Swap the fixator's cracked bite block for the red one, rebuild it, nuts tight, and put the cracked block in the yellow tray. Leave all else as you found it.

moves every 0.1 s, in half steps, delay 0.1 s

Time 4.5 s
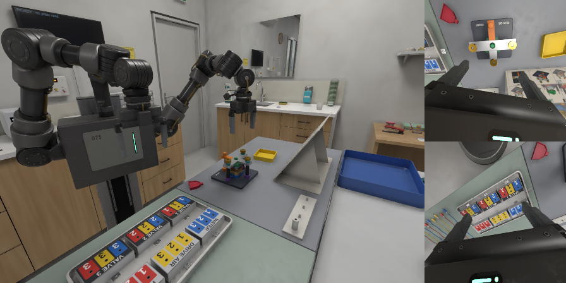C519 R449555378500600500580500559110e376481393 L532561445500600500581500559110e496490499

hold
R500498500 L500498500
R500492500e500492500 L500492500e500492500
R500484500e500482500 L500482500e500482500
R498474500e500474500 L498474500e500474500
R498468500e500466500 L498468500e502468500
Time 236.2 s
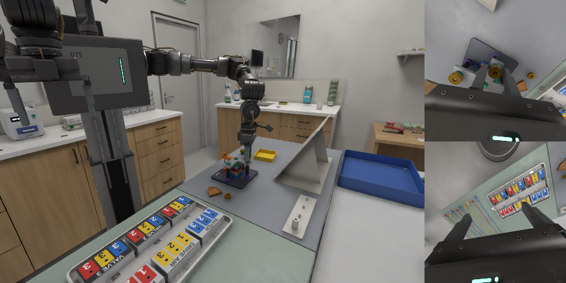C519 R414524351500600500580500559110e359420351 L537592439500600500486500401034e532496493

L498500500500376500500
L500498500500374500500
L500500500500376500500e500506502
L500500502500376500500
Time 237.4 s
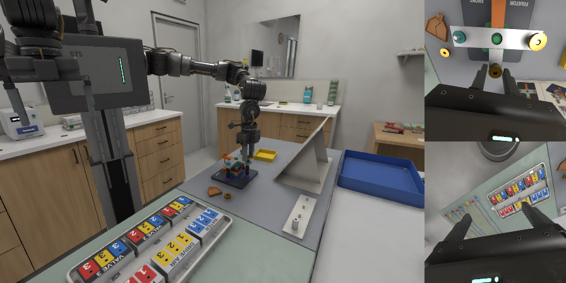C519 R414524351500600500581500559110e359419351 L537592439501600500559499580031e531502494

L498500500500478500500
L500500500500492500500
hold
hold
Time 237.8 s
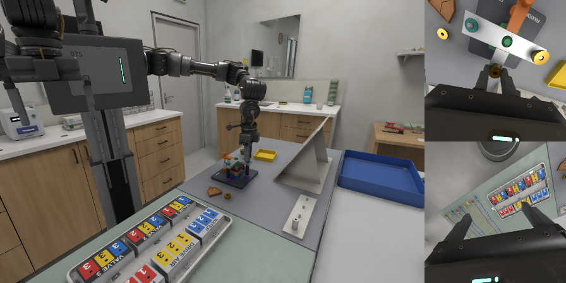C519 R414524351500600500580500559110e359419351 L537592439500600500546500589025e531502494

hold
hold
L500500500500548500500
L500500500500594500500
L500500500500614500500e502488498
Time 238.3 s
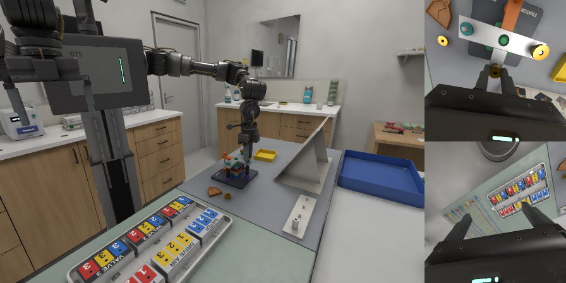C519 R414524351500600500581500559110e359419351 L537592439500600500572500570025e531502494

L500500500500618500500
L500500500500618500500
L500500500500618500500
L500500500500618500500e503486497
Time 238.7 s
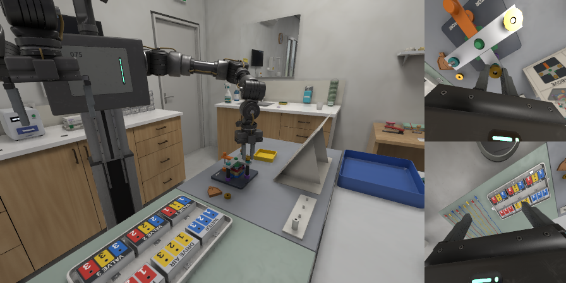C519 R414524351500600500580500559110e359420351 L537592439500600500600500493025e531500494

L500500500500618500500
L500500500500618500500
L500500500500618500500
L500500500500618500500
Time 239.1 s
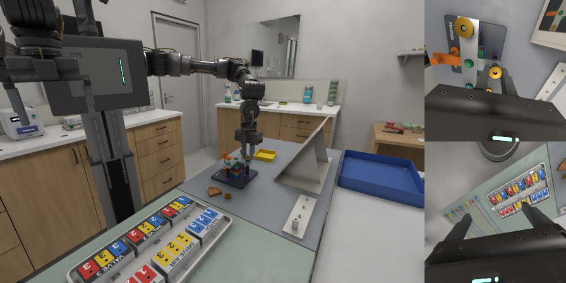C519 R414524351500600500581500559110e359420351 L537592439500600500561500421025e531498494

L500500500500618500500e502486492
L500500500500618500500
L500500500500618500500
L500500500500618500500
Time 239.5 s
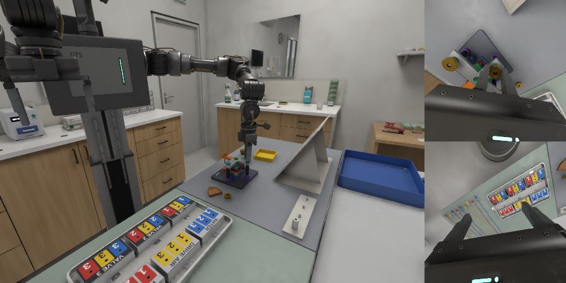C519 R414524351500600500581500559110e359420351 L537592439500600500481500402025e532495493

L500500500500618500500
L500500500500618500500e502488490
L500500498500616500500
L500500498500618500500
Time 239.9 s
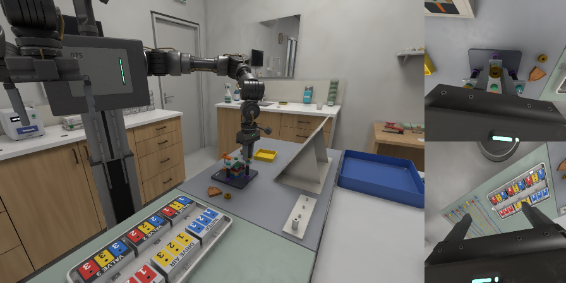C519 R414524351500600500580500559110e359420351 L537592439500600500414500449025e532493491

L500500498500616500500
L500500498500618500500e499484494
L500500498500618500500
L500500500500618500500
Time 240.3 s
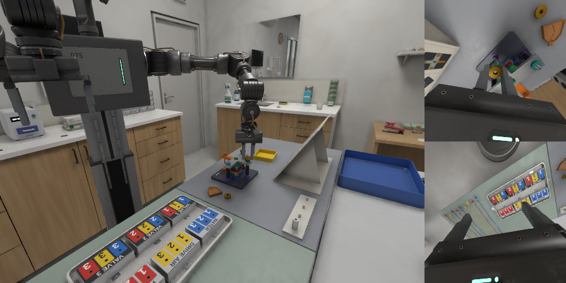C519 R414524351500600500580500559110e359420351 L537592439500600500405500531025e532491490

L500500500500616500500
L500500500500618500500e502484490
L500500500500610500510
L500500500500570500509
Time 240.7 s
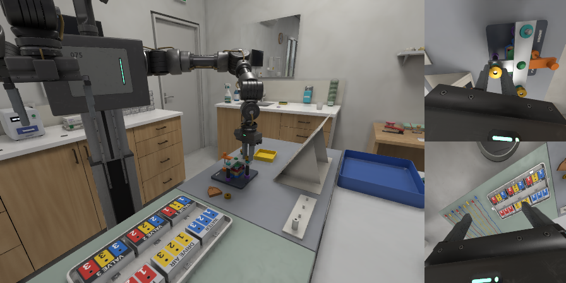C519 R414524351500600500580500559110e359420351 L537592439500600500458500591025e532488489

L500500500500528500500
hold
L500500500500492500500
L498500500500450500500
